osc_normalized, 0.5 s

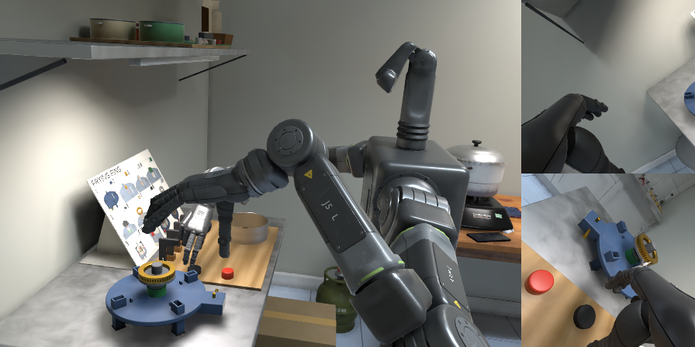R 514 -133 934, 21 0 -98, 0 100 0, 84, tips 15 -3 124, 24 95 126, 6 98 126, -10 40 66, -22 39 60. L 372 363 1223, 30 0 -95, -95 0 -30, 96, tips 15 12 123, 21 -106 124, 4 -106 125, -13 -107 122, -28 -104 102. Base. Camera 182 963 1510, 13 -95 -28, -99 -16 5

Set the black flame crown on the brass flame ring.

[-0.005, -0.002, -0.093, 0.000, 0.000, 0.000, -0.39, 0.000, 0.051, -0.001, 0.000, -0.042, 0.000, -0.001, -0.045, 0.000, 0.000, 0.000, 0.000, 0.000, 0.000, 0.000, 0.000, 0.000, 0.000, 0.000, 0.000, 0.000, -1.00, 0.000, 0.000, 0.000, 0.000, 0.000, 0.000, 0.000, 0.000, 0.000, 0.000, 0.000, 0.000, 0.000, 0.000, 0.000, 0.000, 0.000, 0.000]
